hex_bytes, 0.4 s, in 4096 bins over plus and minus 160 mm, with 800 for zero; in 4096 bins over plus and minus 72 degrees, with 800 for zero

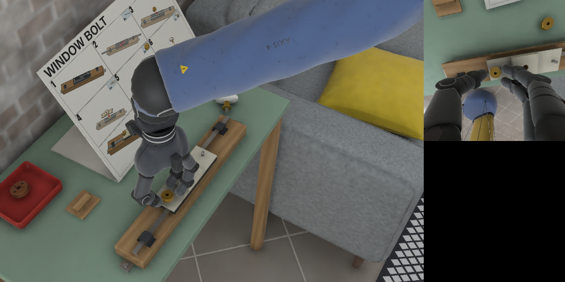R -90 915 621, 0 100 0, 71 0 71, 28, tips 0 -26 176, 15 24 178, -15 25 178. Base. Camera 992, 0 77 64, 100 0 0

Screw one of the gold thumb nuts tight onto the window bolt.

7F07FF870807803313E058008348008007CA8018007B6801800800800
